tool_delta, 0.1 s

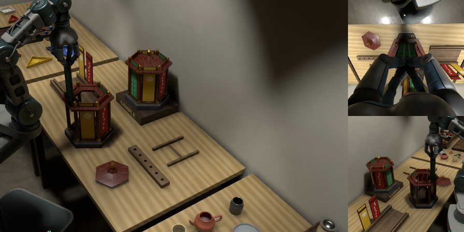R -380 841 1444, 3 100 1, 17 -2 99, 5, tips 0 -13 156, 13 0 156, 0 11 156, -12 0 157. Base. Camera 1269, 5 60 80, 100 -8 0

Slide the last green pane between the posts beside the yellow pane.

R500500537501501500495t500523485i468499476m498468476r534499474 B500500500
